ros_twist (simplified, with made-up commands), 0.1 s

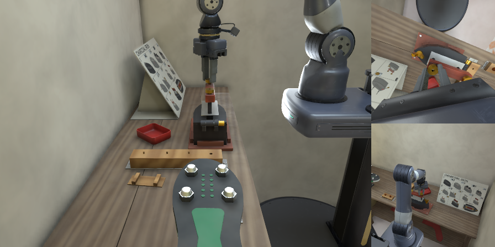R 440 58 192, 0 0 -100, -61 79 0, 26. Base. Camera 451 925 412, 7 -91 -40, -100 -7 -4

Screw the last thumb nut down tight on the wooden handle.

twist: {linear: {x: 0.000, y: 0.000, z: 0.000}, angular: {x: 0.01, y: -0.01, z: -0.43}}
gripper: {position: 0.000}
cmd_vel: {linear: {x: 0.000, y: 0.000}, angular: {z: 0.00}}
